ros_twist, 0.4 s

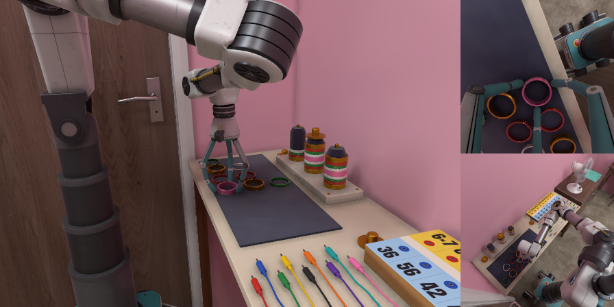R 372 -13 18, 0 -1 -100, -59 81 -1, 63, tips 0 -38 200, 33 19 200, -33 19 199. Base. Camera 170 -869 416, 23 92 -32, 97 -25 -4

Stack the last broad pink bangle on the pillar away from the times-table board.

twist: {linear: {x: 0.000, y: 0.000, z: 0.000}, angular: {x: 0.00, y: 0.00, z: 0.00}}
gripper: {position: 0.041}
thumb: {thumb_x: 0.000, thumb_y: 0.016, thumb_z: -0.002}
index: {index_x: -0.013, index_y: -0.008, index_z: 0.000}
middle: {middle_x: 0.009, middle_y: -0.005, middle_z: -0.002}
cmd_vel: {linear: {x: 0.000, y: 0.000}, angular: {z: 0.000}}
